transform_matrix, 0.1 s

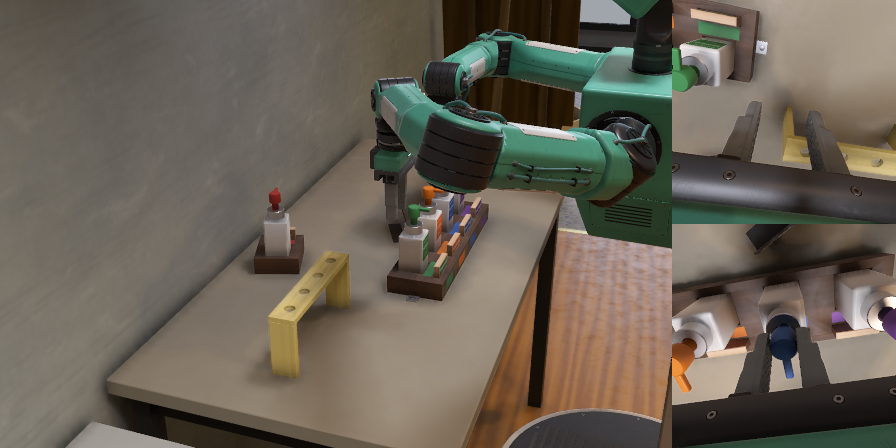R 455 -14 166, 1 0 -100, 7 -100 0, 23. L 436 295 215, 0 0 -100, -7 100 0, 41. Base. Camera -105 1645 867, 40 -81 -43, -90 -43 -3
right matrix: 0.997 0.074 0.007 0.455 0.074 -0.997 0.000 -0.014 0.007 0.001 -1.000 0.166; gripper: 0.023
left matrix: -0.998 -0.069 -0.001 0.436 -0.069 0.998 -0.002 0.295 0.001 -0.002 -1.000 0.215; gripper: 0.041
base: 0.000 0.000 0.000

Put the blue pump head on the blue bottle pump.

right matrix: 0.997 0.074 -0.001 0.455 0.074 -0.997 0.004 -0.014 -0.001 -0.004 -1.000 0.162; gripper: 0.041
left matrix: -0.998 -0.069 -0.001 0.436 -0.069 0.998 0.000 0.295 0.002 0.000 -1.000 0.214
